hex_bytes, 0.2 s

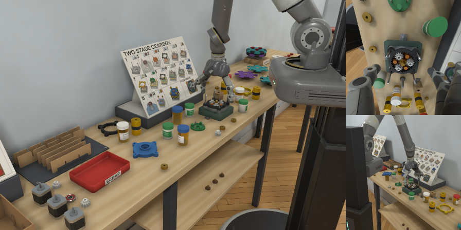R 213 544 1354, 7 99 12, -78 -2 62, 127, tips 0 -74 181, 30 124 157, 0 77 181, -30 122 159. Base. Camera 647, 1 44 90, 100 -1 0

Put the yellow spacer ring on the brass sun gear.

8008008008008008000008007CF7EA80080080080081B800800800800800800800
